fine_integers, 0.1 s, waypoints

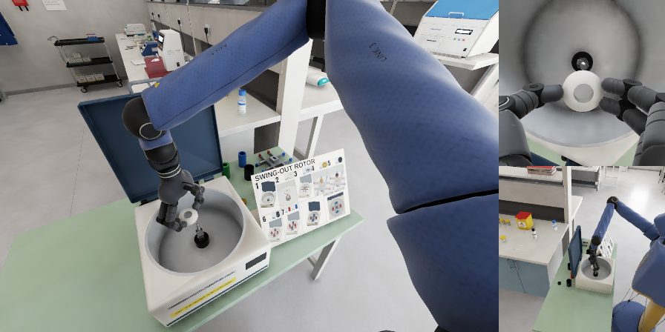R 565 104 189, -8 -8 -99, -76 65 1, 49, tips 0 -36 160, 15 35 162, -15 36 162. Base. Head -11 40. Camera 140 -18 739, 75 -15 -65, -19 -98 0
56520,10387,18937,12751,-27597,592,4906,0,-3630,16041,1517,3476,16211,-1517,3575,16177,0,0,0,-1924,6976

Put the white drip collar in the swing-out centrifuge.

56033,9740,18818,12748,-27596,595,3503,0,-3300,16032,1517,3297,16118,-1517,3237,16106,26,-38,1,-1898,6981
